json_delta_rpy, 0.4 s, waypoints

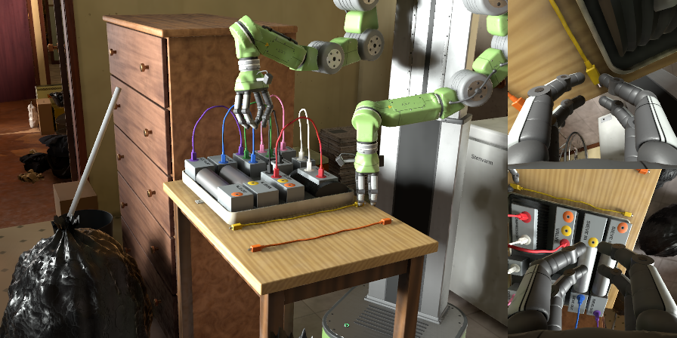R 487 -296 261, 5 17 -98, 96 -28 0, 14, tips 18 -15 146, 18 15 147, -18 15 147, -18 -15 147. L 282 -32 26, -3 4 -100, -87 -50 1, 18, tips 18 16 146, 18 -18 147, -18 -18 147, -18 18 146. Base. Camera 1769 575 636, -78 -54 -31, -57 83 0

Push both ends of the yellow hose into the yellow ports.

{"right": {"position": {"x": 1.5, "y": -2.4, "z": -1.2}, "rotation": {"roll": 0.1, "pitch": 0.0, "yaw": 0.0}, "thumb": {"thumb_x": -0.2, "thumb_y": -0.6, "thumb_z": -0.3}, "index": {"index_x": 0.0, "index_y": 0.6, "index_z": 0.3}, "middle": {"middle_x": 0.0, "middle_y": 0.1, "middle_z": 0.5}, "ring": {"ring_x": 0.0, "ring_y": -0.3, "ring_z": 0.7}}, "left": {"position": {"x": 1.5, "y": -2.6, "z": -5.1}, "rotation": {"roll": 0.7, "pitch": 0.0, "yaw": 0.3}, "grip": 0.18, "thumb": {"thumb_x": 0.6, "thumb_y": 4.0, "thumb_z": 1.1}, "index": {"index_x": 0.0, "index_y": -0.1, "index_z": 0.0}, "middle": {"middle_x": 0.0, "middle_y": -0.6, "middle_z": 0.0}, "ring": {"ring_x": 0.0, "ring_y": 0.6, "ring_z": 0.0}}, "base": {"forward": 0.1, "left": -0.3, "turn_left": 0.0}}
